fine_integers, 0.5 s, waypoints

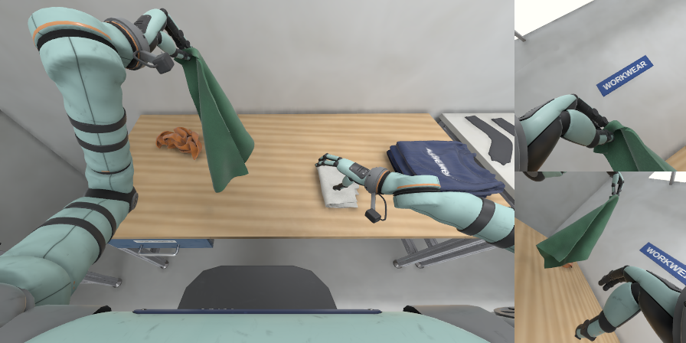R 385 -208 1087, 36 30 -88, 68 56 47, 70, tips 12 -2 104, 18 81 105, 3 80 106. L 506 141 1369, 61 -32 -72, -76 -2 -64, 1, tips 14 -28 106, 20 -42 105, 2 -41 106. Base. Head 0 53. Camera 71 -9 1529, 60 0 -80, 0 -100 -1
38501,-20844,108702,12140,25913,6518,6985,1236,-190,10448,1769,8070,10520,345,8041,10551,50586,14052,136851,-18021,20039,-10212,102,1392,-2784,10574,2022,-4189,10548,192,-4103,10626,0,0,0,1,9197

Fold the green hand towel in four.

38501,-20444,108702,12167,25961,6401,6946,1243,-179,10451,1760,8043,10500,352,8009,10534,50586,14452,136851,-18089,20107,-10156,0,1443,-4665,9944,1643,-3013,10055,366,-3388,10248,0,0,0,1,9197
